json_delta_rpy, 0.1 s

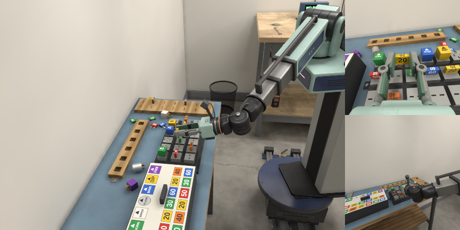R 690 352 929, 94 -23 -24, -25 -96 -8, 28. Base. Camera 709 1254 1588, 0 -84 -54, -100 3 -6

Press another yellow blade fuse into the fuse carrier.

{"arm": {"position": {"x": -0.4, "y": 2.1, "z": -6.2}, "rotation": {"roll": -0.6, "pitch": -0.6, "yaw": -0.4}, "grip": 0.00}}
